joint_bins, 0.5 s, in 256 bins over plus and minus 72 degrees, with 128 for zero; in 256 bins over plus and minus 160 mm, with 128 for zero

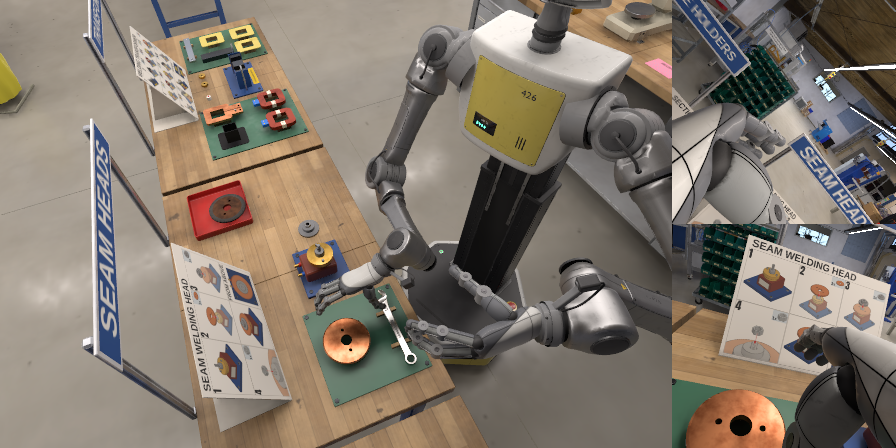R joints 29 7 -52 92 -24 -89 98, 642 0 117, 35 15 -92, 79 -57 21, 104, tips 6 -35 118, 25 136 118, 6 136 119, -11 136 114. L joints 28 62 -11 124 70 -31 99, 648 226 534, 16 -99 -4, -98 -17 6, 104, tips 9 10 133, 25 -112 135, 7 -113 135, -11 -113 131. Torso joints 858. Base. Camera 927 370 1121, -35 -49 -80, -75 65 -7

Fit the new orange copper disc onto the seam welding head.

133 122 128 115 128 132 132 255 128 128 128 128 128 128 128 128 128 128 128 128 128 128 128 128 128 128 128 255 128 128 128 128 128 128 128 128 128 128 128 128 127 128 128 128
